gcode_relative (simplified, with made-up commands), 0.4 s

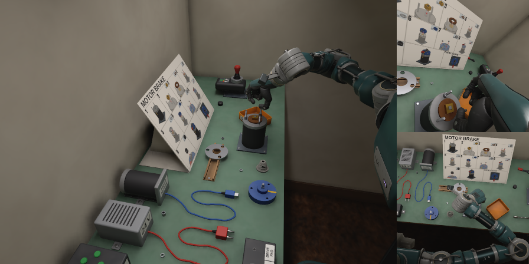R 425 -287 165, 2 -2 -100, 76 -64 3, 11, tips 18 28 106, 18 65 108, 6 43 73, -10 42 63, -21 39 58. Base. Camera 387 577 682, 23 -77 -59, -96 -26 -4

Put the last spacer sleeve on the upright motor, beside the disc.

G91 G1 X39.5 Y72.0 Z-3.9 A2.2 B-1.1 C-7.9 S11.4
M100 (index) 0.0 -0.1 -1.0
M100 (ring) 0.1 -1.1 2.3
M100 (little) -0.6 0.0 1.3
